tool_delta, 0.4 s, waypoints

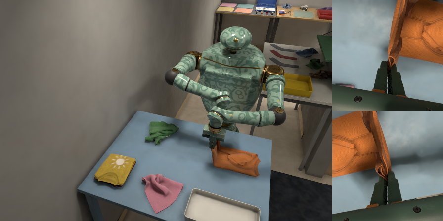R 279 931 1050, -2 100 -3, -93 -1 36, 4. L 229 932 921, -1 100 0, 94 1 -35, 4. Base. Camera 1072, -1 60 80, 100 2 0

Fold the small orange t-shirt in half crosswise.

R501459485500500500496 L500541485500500500496 B500500500
